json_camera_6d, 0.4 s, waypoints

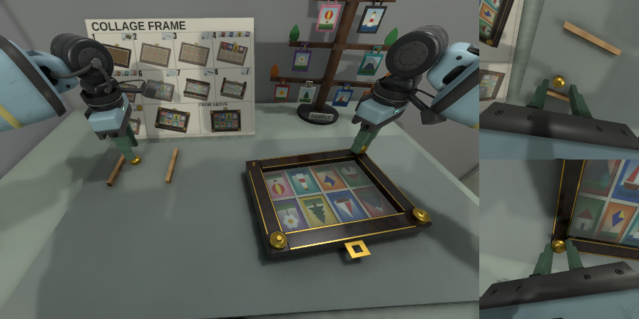R 297 -35 473, 0 71 71, -84 38 -38, 25. L -271 -28 482, 0 71 70, 23 68 -70, 39. Base. Camera 376, 0 -71 -70
{"right": {"position": [0.297, -0.035, 0.473], "rotation": [0.539, 0.597, -0.594, -0.842, 0.382, -0.381], "gripper": 0.025}, "left": {"position": [-0.271, -0.028, 0.482], "rotation": [0.973, -0.162, 0.162, 0.229, 0.681, -0.695], "gripper": 0.039}, "base": [0.000, 0.000, 0.000]}

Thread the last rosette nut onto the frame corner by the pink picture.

{"right": {"position": [0.296, -0.028, 0.480], "rotation": [0.542, 0.595, -0.593, -0.840, 0.384, -0.383], "gripper": 0.020}, "left": {"position": [-0.271, -0.028, 0.482], "rotation": [0.973, -0.162, 0.162, 0.229, 0.681, -0.695], "gripper": 0.039}, "base": [0.000, 0.000, 0.000]}
